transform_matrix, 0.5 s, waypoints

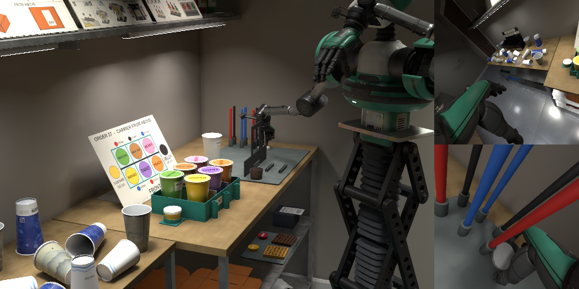R -98 -811 22, -1 0 -100, -73 -68 0, 76, tips 15 1 124, 24 93 125, 6 92 125, -10 40 66, -21 39 60. L 412 180 530, 0 0 -100, -100 0 0, 96, tips 15 12 123, 21 -106 124, 4 -106 125, -13 -107 122, -28 -104 102. Base. Camera 1519 1323 754, -52 -82 -26, -84 54 -1
right matrix: 0.678 -0.735 -0.009 -0.098 -0.735 -0.678 0.004 -0.811 -0.009 0.004 -1.000 0.022; gripper: 0.076; thumb: 0.015 0.001 0.124; index: 0.024 0.093 0.125; middle: 0.006 0.092 0.125; ring: -0.010 0.040 0.066; little: -0.021 0.039 0.060
left matrix: 0.000 -1.000 0.000 0.412 -1.000 0.000 -0.001 0.180 0.001 0.000 -1.000 0.530; gripper: 0.096; thumb: 0.015 0.012 0.123; index: 0.021 -0.106 0.124; middle: 0.004 -0.106 0.125; ring: -0.013 -0.107 0.122; little: -0.028 -0.104 0.102
base: 0.000 0.000 0.000

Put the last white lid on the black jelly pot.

right matrix: 0.678 -0.735 -0.005 -0.097 -0.735 -0.678 0.009 -0.810 -0.010 -0.002 -1.000 0.021; gripper: 0.050; thumb: 0.015 0.015 0.124; index: 0.024 0.079 0.125; middle: 0.007 0.081 0.125; ring: -0.010 0.040 0.065; little: -0.021 0.039 0.059
left matrix: 0.000 -1.000 0.000 0.412 -1.000 0.000 -0.001 0.179 0.001 0.000 -1.000 0.530
